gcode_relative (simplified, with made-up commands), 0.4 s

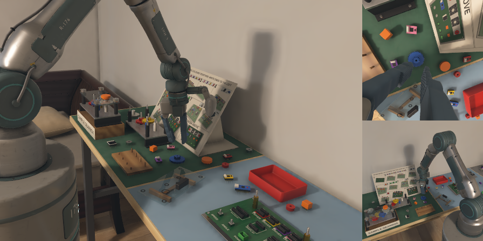R 476 306 887, 13 -2 -99, 97 -20 13, 24. Base. Camera 355 -786 1363, 10 93 -35, 100 -9 5

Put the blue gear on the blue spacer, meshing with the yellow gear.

G91 G1 X0.3 Y0.0 Z-4.5 A-0.3 B-0.2 C-0.3 S23.6
